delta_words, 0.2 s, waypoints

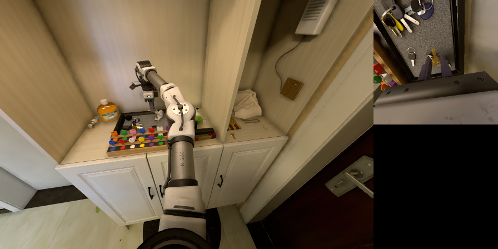R -202 378 636, 0 100 1, -17 -1 99, 21. Base. Head -12 38. Camera 459, 0 61 79, 100 0 0

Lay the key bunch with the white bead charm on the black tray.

R left 16 down 19 near 2 tipaway 0 close 21 B500500500 E500500
